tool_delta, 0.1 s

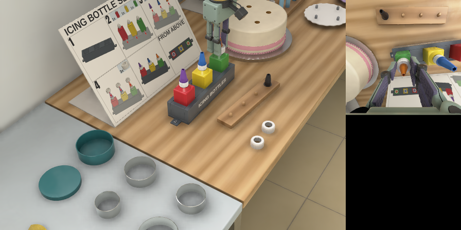R 94 740 1127, 0 100 0, -69 0 -73, 32. Base. Camera 869, -4 66 75, 100 5 0

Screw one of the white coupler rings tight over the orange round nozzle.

R500500500500500561492 B500500500
